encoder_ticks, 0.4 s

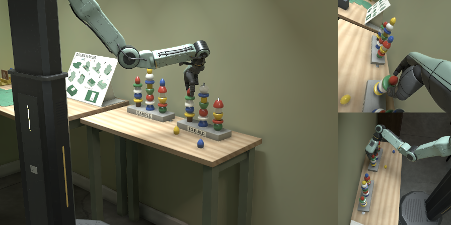R joints 41 30 70 37 -98 -86, 581 -276 190, 1 -1 -100, 63 77 0, 25, tips 19 25 148, 20 87 150, 8 52 89, -13 48 79. Torso joints 777. Camera -1238 -1545 738, 76 59 -28, 61 -79 0
2516,2393,2839,2473,928,1071,25,19,25,148,20,87,150,8,52,89,-13,48,79,777

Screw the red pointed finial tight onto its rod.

2481,2541,2574,2412,812,714,25,19,25,148,19,87,150,7,53,89,-13,48,79,777
